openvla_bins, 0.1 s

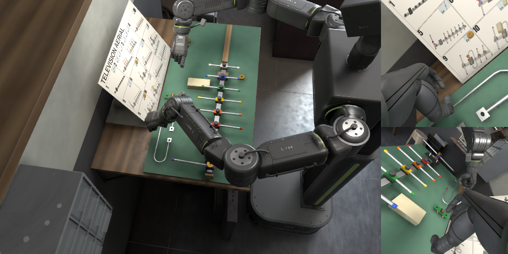R -26 -261 1299, 2 50 87, -16 86 -49, 32, tips 13 6 99, 14 63 91, 5 37 62, -8 34 56, -18 33 50. L -124 -3 1218, 3 50 87, 99 13 -11, 7, tips 15 -25 90, 15 -54 92, 6 -37 63, -8 -34 56, -18 -33 50. Base. Camera 1122, -2 -50 -87

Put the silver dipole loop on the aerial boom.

128 128 128 128 128 128 78 128 133 126 128 128 128 128 128 128 128 128 128 128 128 128 128 130 133 128 128 128 23 128 128 128 128 128 128 128 128 128 128 128 128 128 128 128 128 128 128
